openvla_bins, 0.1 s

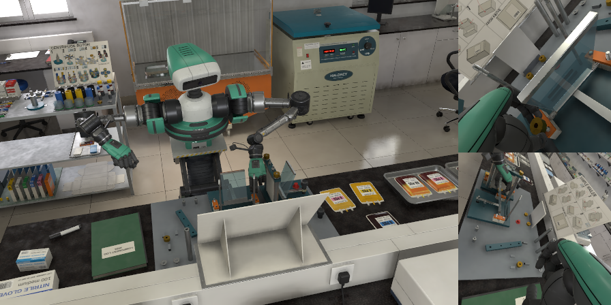R -411 63 1593, 5 85 53, 95 13 -29, 16, tips 17 25 106, 17 69 108, 6 43 74, -10 40 66, -22 39 60. L 114 161 1797, 9 86 51, 5 -52 86, 21, tips 16 -28 124, 24 -64 125, 6 -64 125, -10 -43 56, -22 -42 51. Base. Camera 1187, -4 -85 -52

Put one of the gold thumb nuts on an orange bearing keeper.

128 128 128 128 128 128 41 128 128 128 128 128 128 128 128 128 128 128 128 128 128 128 128 129 129 128 128 128 16 128 128 128 128 128 128 128 128 128 128 128 128 128 128 128 128 128 128
